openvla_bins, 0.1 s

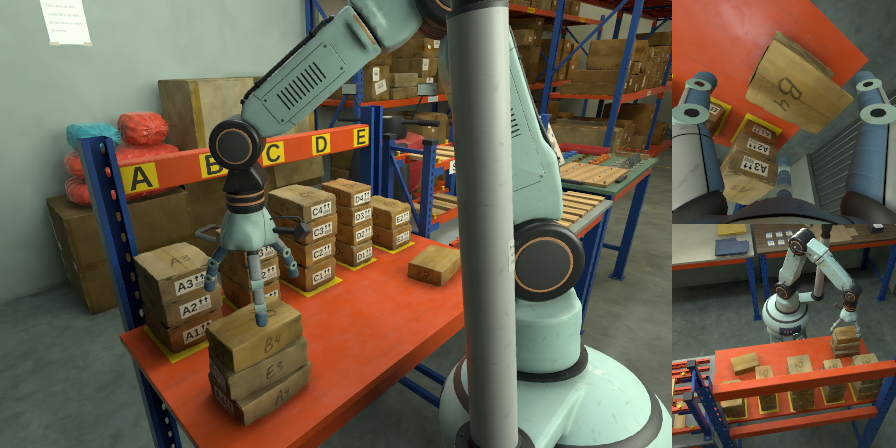R -137 113 674, 2 93 37, -68 29 -67, 142, tips 0 -85 145, 74 43 145, -73 43 145. Base. Camera 545, -2 -93 -37

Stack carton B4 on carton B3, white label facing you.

130 130 127 128 131 129 255 128 128 128 128 128 128 128 128 128 128 128 128
